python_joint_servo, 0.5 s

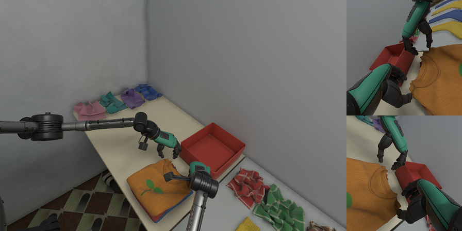R joints 41 27 -39 81 50 -57 -13, 588 -107 87, 6 4 -100, 76 64 7, 38, tips 15 20 124, 21 73 125, 4 73 125, -13 73 122, -28 76 109. L joints 46 22 -48 78 46 -55 -4, 589 42 88, 6 -5 -100, -77 64 -7, 38, tips 15 -20 124, 21 -73 126, 4 -73 125, -13 -74 122, -27 -75 109. Torso joints 310. Base. Camera 265 -292 707, 54 55 -63, 75 -65 8
right.servo_j([0.719, 0.466, -0.681, 1.407, 0.874, -1.001, -0.230])
right.gripper.move(0.038)
right.move_thumb(0.015, 0.020, 0.124)
right.move_index(0.021, 0.073, 0.125)
right.move_middle(0.004, 0.073, 0.125)
right.move_ring(-0.013, 0.073, 0.122)
right.move_little(-0.028, 0.076, 0.109)
left.servo_j([0.809, 0.382, -0.832, 1.363, 0.807, -0.962, -0.064])
left.gripper.move(0.038)
left.move_thumb(0.015, -0.020, 0.124)
left.move_index(0.021, -0.073, 0.126)
left.move_middle(0.004, -0.073, 0.125)
left.move_ring(-0.013, -0.074, 0.122)
left.move_little(-0.027, -0.075, 0.109)
torso.move(0.310)
base.move(0.000, 0.000, 0.000)

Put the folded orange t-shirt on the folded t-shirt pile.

right.servo_j([0.649, 0.562, -0.602, 1.550, 0.900, -0.952, -0.200])
right.move_ring(-0.012, 0.074, 0.122)
right.move_little(-0.027, 0.075, 0.109)
left.servo_j([0.772, 0.489, -0.792, 1.507, 0.812, -0.914, -0.003])
left.move_ring(-0.012, -0.073, 0.122)
left.move_little(-0.027, -0.076, 0.109)
